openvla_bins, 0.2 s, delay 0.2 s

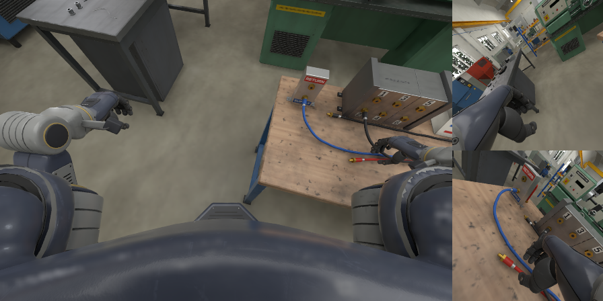R 568 21 632, -1 40 92, -14 -91 40, 26, tips 15 26 124, 21 68 125, 4 67 125, -13 68 122, -28 70 109. L -298 -96 507, 1 21 98, 0 98 -21, 25, tips 15 -27 124, 21 -67 125, 5 -67 125, -12 -68 121, -27 -70 109. Base. Head 0 66. Camera 1521, 0 -41 -91

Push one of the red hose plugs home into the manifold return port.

129 128 128 128 127 129 70 128 128 128 128 128 128 128 128 128 128 128 128 128 128 128 128 128 128 128 128 128 68 128 128 128 128 128 128 128 128 128 128 128 128 128 128 128 128 128 128 128 128
